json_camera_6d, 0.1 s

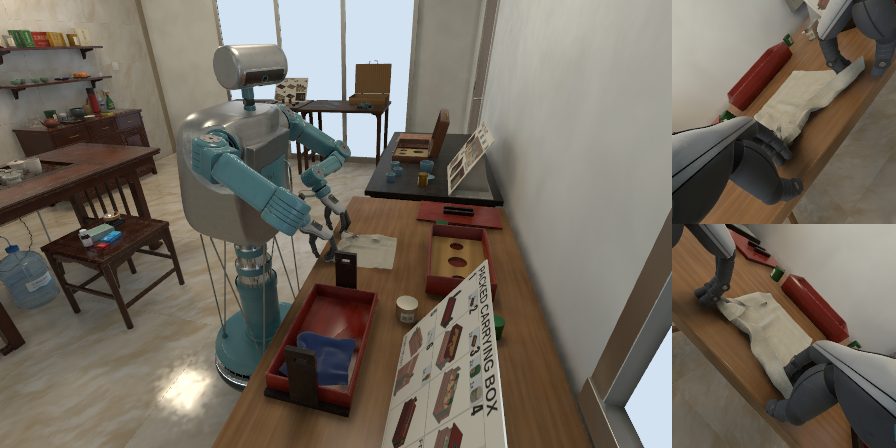R -44 106 1184, 2 88 47, 99 5 -15, 22, tips 15 28 124, 21 65 125, 4 65 125. L 2 18 1344, 2 88 47, -89 -20 42, 30, tips 15 -24 124, 21 -69 125, 4 -69 125. Base. Camera 664, -3 -88 -47
{"right": {"position": [-0.044, 0.106, 1.184], "rotation": [0.160, -0.470, 0.868, 0.987, 0.054, -0.153], "gripper": 0.022, "thumb": [0.015, 0.028, 0.124], "index": [0.021, 0.065, 0.125], "middle": [0.004, 0.065, 0.125]}, "left": {"position": [0.002, 0.018, 1.344], "rotation": [-0.459, 0.425, -0.780, -0.888, -0.195, 0.416], "gripper": 0.030, "thumb": [0.015, -0.024, 0.124], "index": [0.021, -0.069, 0.125], "middle": [0.004, -0.069, 0.125]}, "base": [0.000, 0.000, 0.000]}

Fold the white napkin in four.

{"right": {"position": [-0.035, 0.105, 1.189], "rotation": [0.280, -0.459, 0.843, 0.960, 0.111, -0.258], "gripper": 0.014, "thumb": [0.015, 0.032, 0.124], "index": [0.021, 0.060, 0.125], "middle": [0.004, 0.060, 0.125]}, "left": {"position": [0.002, 0.019, 1.344], "rotation": [-0.459, 0.425, -0.780, -0.888, -0.195, 0.416], "gripper": 0.030, "thumb": [0.015, -0.024, 0.124], "index": [0.021, -0.069, 0.126], "middle": [0.004, -0.069, 0.125]}, "base": [0.000, 0.000, 0.000]}
